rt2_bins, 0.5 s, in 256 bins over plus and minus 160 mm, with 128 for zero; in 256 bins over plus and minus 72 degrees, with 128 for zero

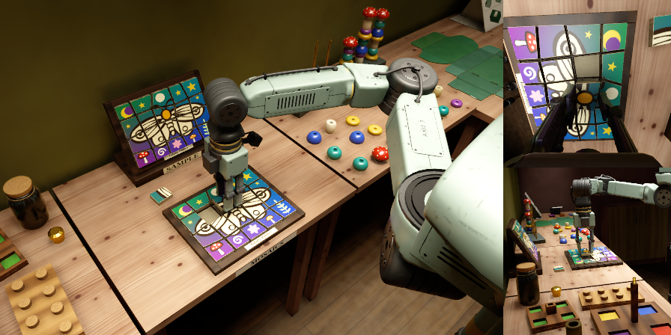R 632 31 741, 0 -1 -100, 99 -10 0, 35. Base. Camera 151 433 1418, 52 -51 -69, -68 -73 3

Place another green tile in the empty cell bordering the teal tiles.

0 128 128 119 128 128 127 192 128 128 128
